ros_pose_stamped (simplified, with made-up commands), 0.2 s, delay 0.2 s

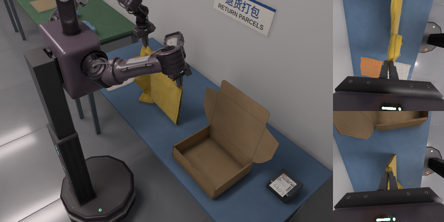R 488 -237 1106, 14 1 -99, -99 -1 -14, 4. L 486 79 1192, 14 0 -99, -99 -1 -14, 4. Base. Camera -291 -1102 2042, 45 56 -70, 80 -60 4
right_pose: {position: {x: 0.4878, y: -0.2370, z: 1.1060}, orientation: {x: -0.709, y: 0.702, z: -0.047, w: 0.050}}
right_gripper: {position: 0.0044}
left_pose: {position: {x: 0.4860, y: 0.0789, z: 1.1925}, orientation: {x: -0.708, y: 0.703, z: -0.050, w: 0.052}}
left_gripper: {position: 0.0038}
base: {forward: 0.0000, left: 0.0000, turn_left: 0.000}

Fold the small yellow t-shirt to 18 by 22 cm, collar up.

right_pose: {position: {x: 0.5218, y: -0.2370, z: 1.0763}, orientation: {x: -0.708, y: 0.700, z: -0.063, w: 0.065}}
right_gripper: {position: 0.0059}
left_pose: {position: {x: 0.5200, y: 0.0794, z: 1.1625}, orientation: {x: -0.706, y: 0.702, z: -0.066, w: 0.067}}
left_gripper: {position: 0.0000}
